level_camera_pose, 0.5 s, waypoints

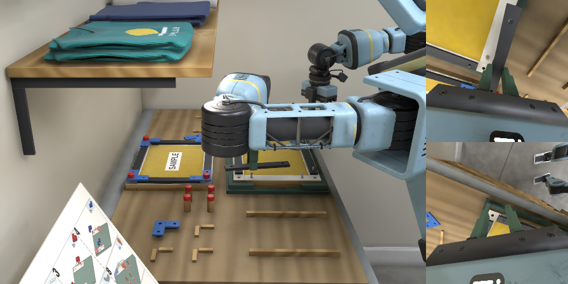R 331 538 1453, 0 100 0, 56 0 -83, 35. L 101 552 1158, 0 100 0, 14 0 -99, 21. Base. Camera 655, 0 39 92, 100 1 0
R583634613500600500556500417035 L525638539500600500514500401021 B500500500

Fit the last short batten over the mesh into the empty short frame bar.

L540642546500600500498500400000
